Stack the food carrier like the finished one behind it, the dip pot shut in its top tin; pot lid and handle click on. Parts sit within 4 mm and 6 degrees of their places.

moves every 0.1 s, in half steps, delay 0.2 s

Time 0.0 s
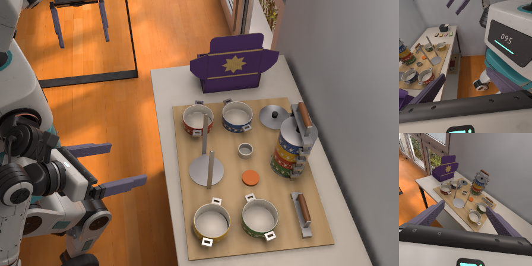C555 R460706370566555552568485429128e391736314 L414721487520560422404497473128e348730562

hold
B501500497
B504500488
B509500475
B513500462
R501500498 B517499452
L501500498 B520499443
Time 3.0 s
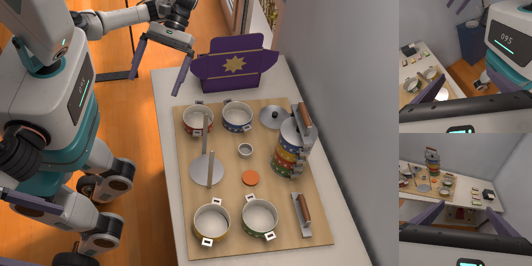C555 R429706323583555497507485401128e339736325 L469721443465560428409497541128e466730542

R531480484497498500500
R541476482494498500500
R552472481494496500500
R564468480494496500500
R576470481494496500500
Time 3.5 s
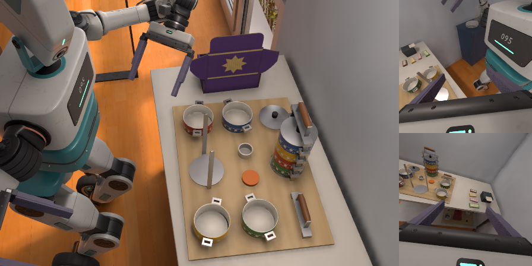C555 R437700319583556497509481402128e343730319 L469721443465560428409497541128e466730542

R589474484494494500500
R602478487496492499500
R613484490497492500500
R623494496499492502500
R631508506499492502500
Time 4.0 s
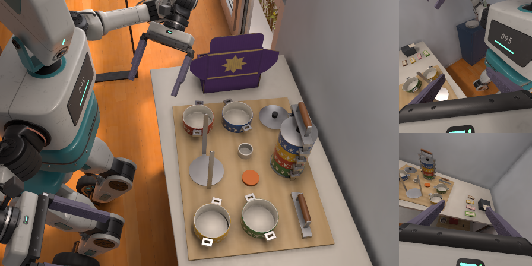C555 R461693315582557500515478404128e359717308 L469721443465560428409497541128e466730542

R637524514502492501500
R641538522503492503500
R642554530505492504500
R637568539505492504500e610518503
R629582545506494505500e606532513 Le500502500
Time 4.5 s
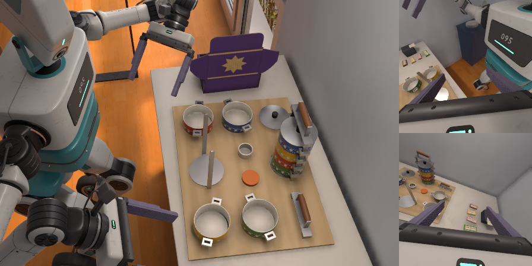C555 R498699319580560508524480405128e389711301 L469721443465560428409497541128e466730542

R619596551506494508500e600542521
R607602559506494508500e587546526
R595606561508494506500e578552531
R581608562506496508500e567556535
R567608564506496508500e560552537
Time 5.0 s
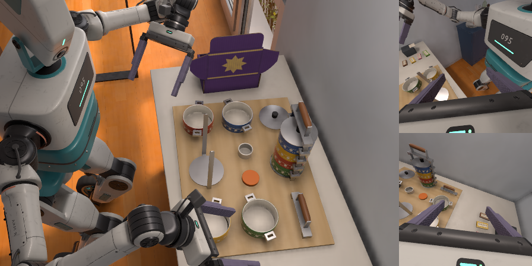C555 R531724333574565518532489406128e417720305 L469721443465560428409497541128e466730542

R554600563506496508500e547550537
R542592556505498507500e539546535
R531578550505498507500e528542532
R522564542503498505500e522534526
R514550533502500504500e515524520
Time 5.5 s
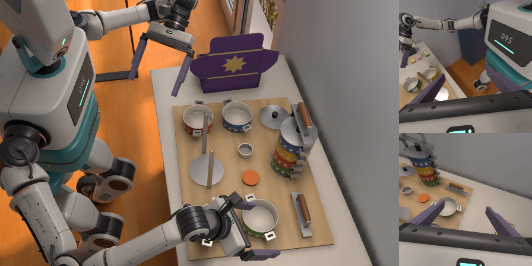C555 R546752349568569524536497407128e433734315 L469721443465560428409497541128e466730542

R508534522503500503500e510516513
R504516511
hold
R500500500
hold
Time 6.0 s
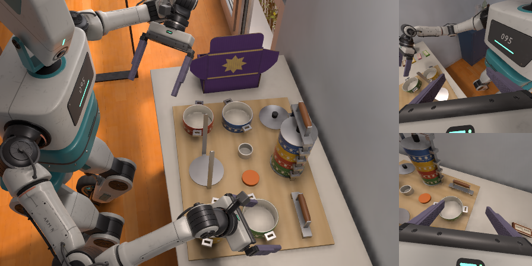C555 R549762356566571526537500407128e437740320 L469721443465560428409497541128e466730542

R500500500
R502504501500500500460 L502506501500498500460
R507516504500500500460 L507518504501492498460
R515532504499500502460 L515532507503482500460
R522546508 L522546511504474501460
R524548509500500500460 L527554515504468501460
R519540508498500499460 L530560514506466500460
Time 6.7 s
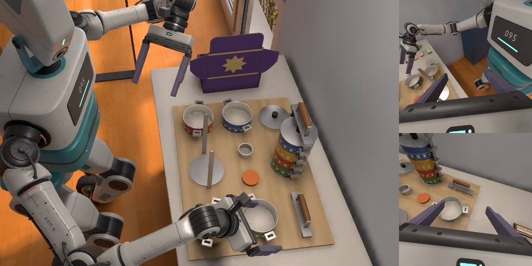C555 R551765356566571526537500407125e437741322 L470725443471561426406497535100e463731545

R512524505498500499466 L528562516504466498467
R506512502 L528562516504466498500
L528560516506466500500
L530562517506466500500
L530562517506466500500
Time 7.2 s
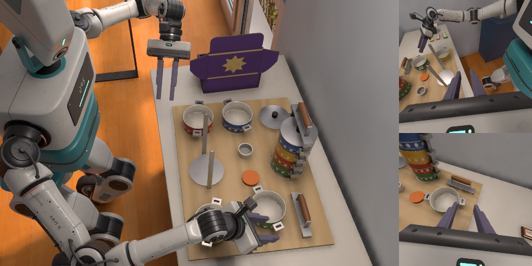C555 R555774358566571526537500407050e440744325 L478741448495564423400496504028e450735557

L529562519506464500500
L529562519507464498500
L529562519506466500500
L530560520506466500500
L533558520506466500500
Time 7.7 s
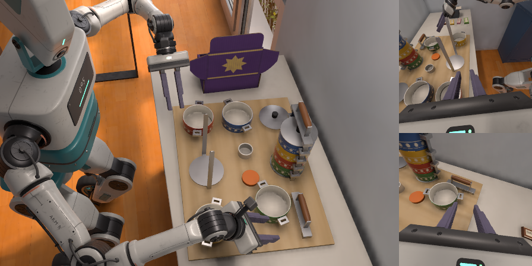C555 R555774358566571526537499407050e440744325 L486758452520568429404498471028e440735564

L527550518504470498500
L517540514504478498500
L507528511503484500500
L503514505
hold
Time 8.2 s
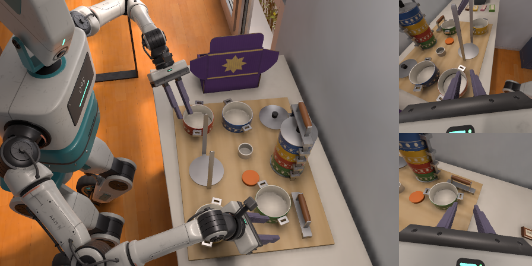C555 R555774358566571526537499407050e440744325 L493772457538570440416500446028e436738565

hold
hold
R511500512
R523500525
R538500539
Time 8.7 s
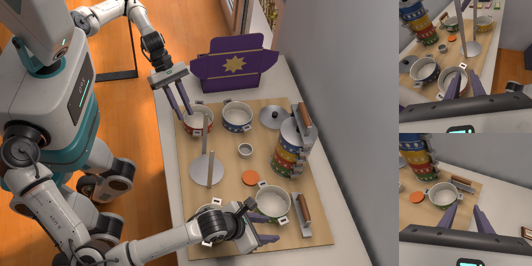C555 R555774358566571526537499407050e440744325 L493774458540570442418500443028e436739565

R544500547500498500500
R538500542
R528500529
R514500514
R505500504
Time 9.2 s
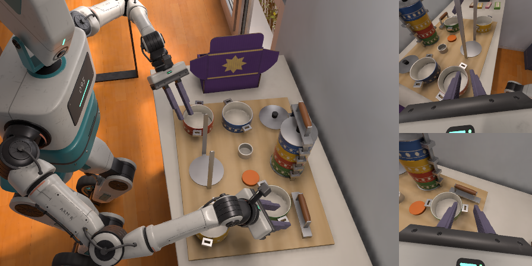C555 R565774369565571527538500408050e449743334 L493774458540571442418500443028e436739565

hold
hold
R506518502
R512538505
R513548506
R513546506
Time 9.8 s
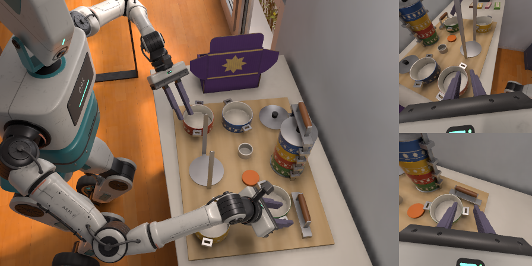C555 R567777370565571527538500408050e451743337 L493774458540570442418500443028e436739565

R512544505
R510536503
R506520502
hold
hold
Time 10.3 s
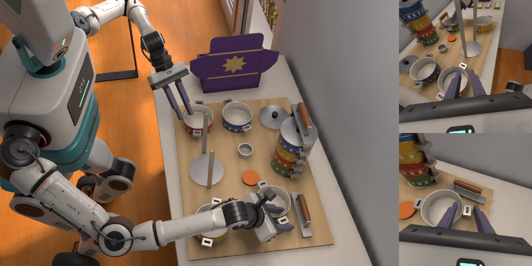C555 R570788371565571527538500408050e452746341 L493774458540571442418500443028e436739565

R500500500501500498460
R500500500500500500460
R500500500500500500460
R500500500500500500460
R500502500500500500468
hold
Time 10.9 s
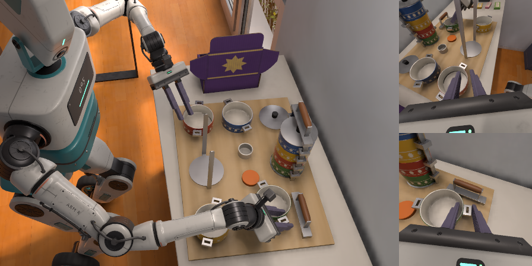C555 R570788371565571527538500408032e452746342 L493774458540570442418500443028e436739565

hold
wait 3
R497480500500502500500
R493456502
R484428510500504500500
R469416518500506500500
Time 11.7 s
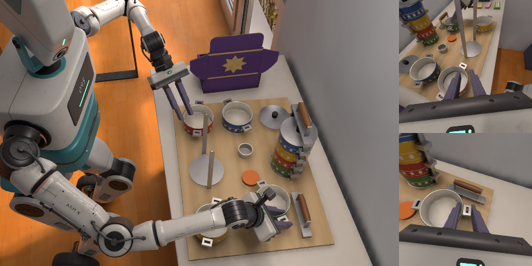C555 R570786371565571526537499407031e452746341 L493774458540571442418500443028e436739565

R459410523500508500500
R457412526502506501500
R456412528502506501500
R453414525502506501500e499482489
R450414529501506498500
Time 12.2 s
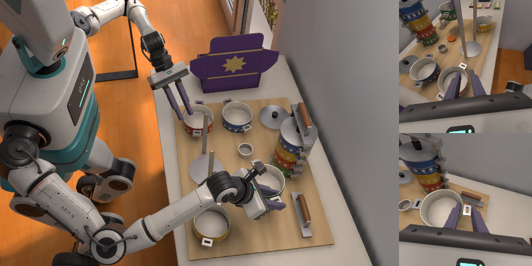C555 R561763377567571522532499405031e450740335 L493774458540570442418500443028e436739565

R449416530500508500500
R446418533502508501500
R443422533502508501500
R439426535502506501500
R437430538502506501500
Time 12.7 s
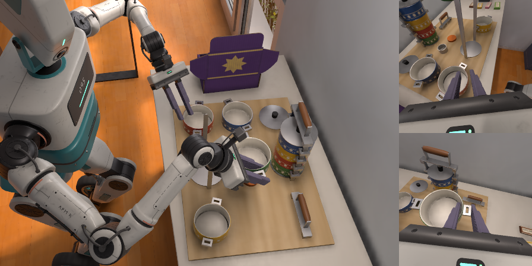C555 R546741385568571517525499403031e451734332 L493774458540570442418500443028e436739565

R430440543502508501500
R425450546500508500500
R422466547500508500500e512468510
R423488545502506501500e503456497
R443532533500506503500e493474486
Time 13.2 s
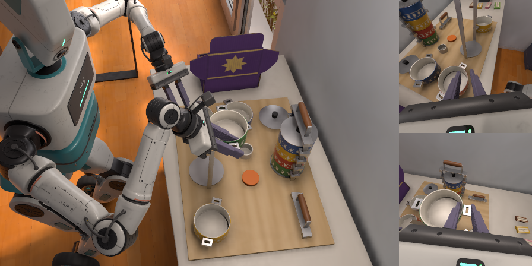C555 R527725396570570512518499402031e455726335 L493774458540570442418500443028e436739565

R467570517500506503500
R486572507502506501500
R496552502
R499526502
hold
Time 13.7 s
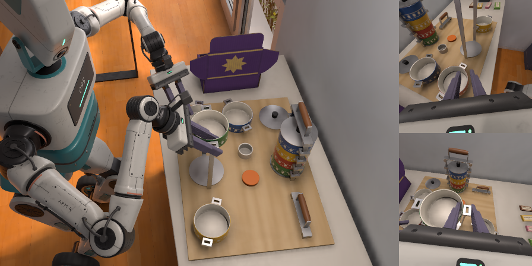C555 R517736401570571508511499401031e454724333 L493774458540571442418500443028e436739565

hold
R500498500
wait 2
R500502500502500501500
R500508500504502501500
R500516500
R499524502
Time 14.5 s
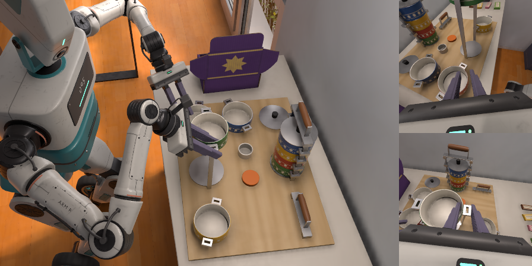C555 R517738401570571508512499401031e453726332 L493774458540570442418500443028e436739565

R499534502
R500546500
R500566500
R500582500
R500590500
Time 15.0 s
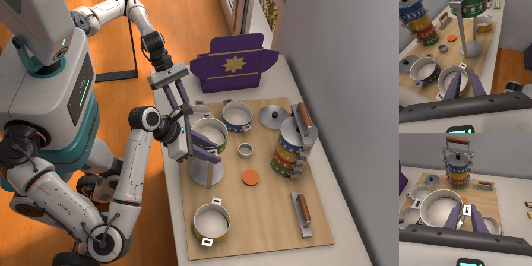C555 R517746402570571508511501401031e451731331 L493774458540570442418500443028e436739565

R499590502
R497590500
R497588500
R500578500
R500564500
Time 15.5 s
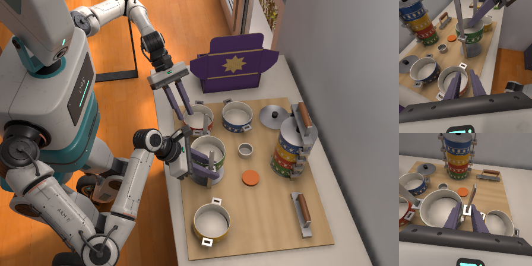C555 R517770402570571508511501401031e444743329 L493774458540571442418500443028e436739565

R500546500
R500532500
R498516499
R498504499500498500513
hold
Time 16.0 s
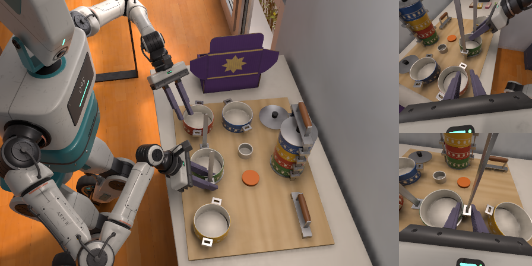C555 R517787402570571508511501401031e439750328 L493774458540571442418500443028e436739565

R498504499499500502500
hold
hold
hold
hold
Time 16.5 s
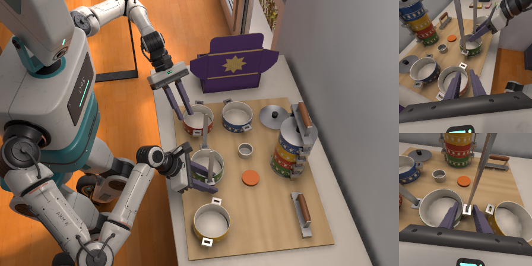C555 R516787402570571508511501401044e439750328 L493774458540570442418500443028e436739565

hold
R497480500e507486498 L504518495
R496456499e513476497 L508538491
R496430499e518468497 L507548488
R493412499 L507546488
R490402499 L509542489
R488400498 L508536491501500498472
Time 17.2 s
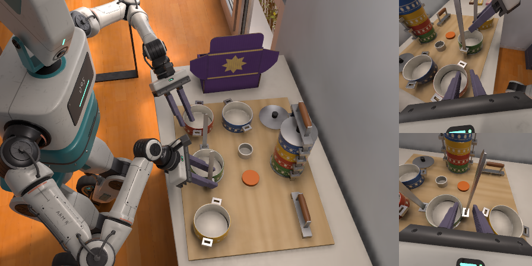C555 R516776401570571508511501401044e441746328 L495782456540571442418500443028e436742563

R488402495 L504522495
R487402494500500500540
R482402493500500500540 L500500500
R476410488500498500540
R464448478500490500540
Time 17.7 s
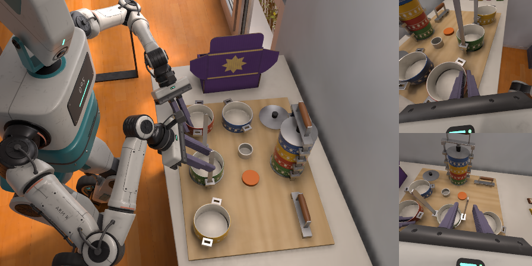C555 R512749400570571509511501401044e448734328 L496788454541571442418500443009e437747561

R456494463500480500540
R466538450500474500540
R484566445501474498540 L500500500500500500500
R501576443500474497540
R510576441498476499527
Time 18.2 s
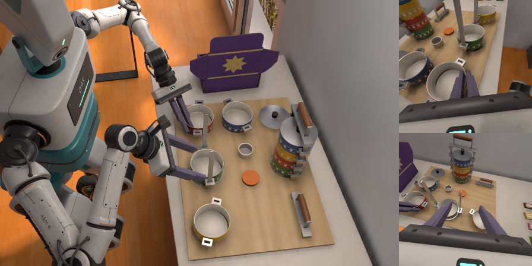C555 R503745391568571519527501404090e437731318 L496788454540571442418500443009e437747561

R519576440500476500500e406490463
R526574441501476498500e425486474
R529570444501478498500e452492486
R530564449500480497500e474498494
R523552460500484497500
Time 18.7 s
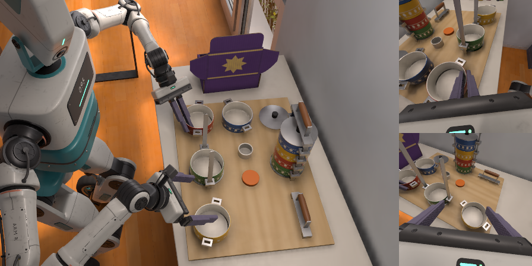C555 R508765375562570535548501412128e410732305 L496788454540571442418500443009e437747561

R517536470498490499500
R510518485
hold
R500500500500500500500
hold
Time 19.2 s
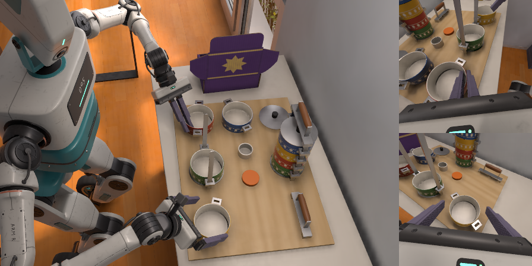C555 R513775367559570541557500418128e406732304 L496788454540571442418500443009e437747561

hold
L500478500
L500452500500498500500
L502426501e521474500
L501406498500496500500e530466499
L501394498501496498500
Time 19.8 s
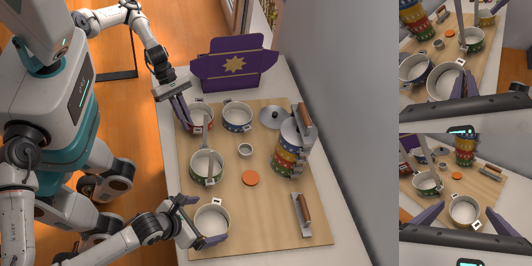C555 R512775367559570541557500418128e406732304 L496783454541571442418500442009e438745561

L500392497501496498500
L501394496500496500500
L504394493498496499500
L507396488498496499500
L511400478500496500500
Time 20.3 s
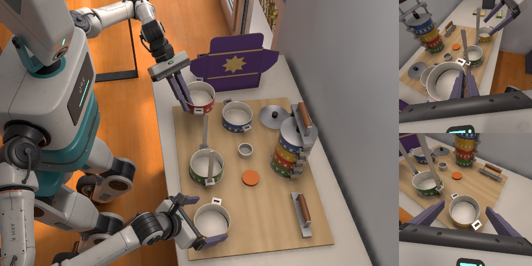C555 R512775367559570541557500418128e406732304 L496756454543571444421500439009e448737558

L517420452500496500500
L522442424498496499500
L522458406500496497500
L518466400500496497500
L514470399498494499500
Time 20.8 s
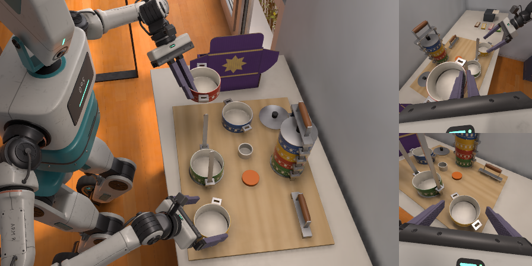C555 R512775367559570541557500418128e406732304 L500733443545571446423500436009e467727542

L511474400
L510476398498496499500
L509488403498496499500
L505528426498496499500
L505566454498496499500
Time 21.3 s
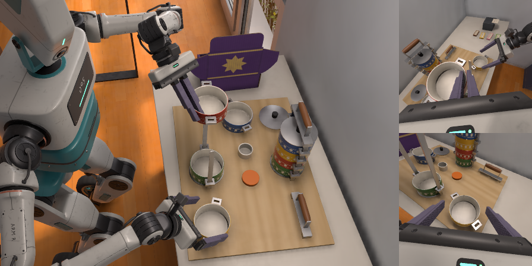C555 R513775367559570541557500418128e406732304 L504725416547571448426500433009e480718514

L504570480498496499500
L501552496
L499528502
hold
hold
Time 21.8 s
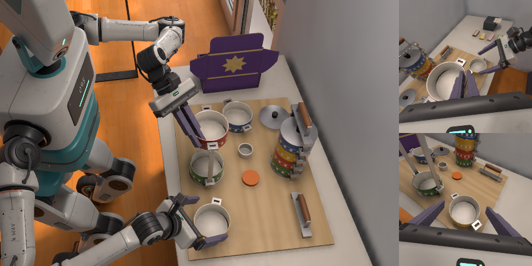C555 R513775367559570541557500418128e406732304 L505737404549570449428500430009e480723505

hold
L500502500
L500508500502500501500
L500516500
L500522500
L499532502
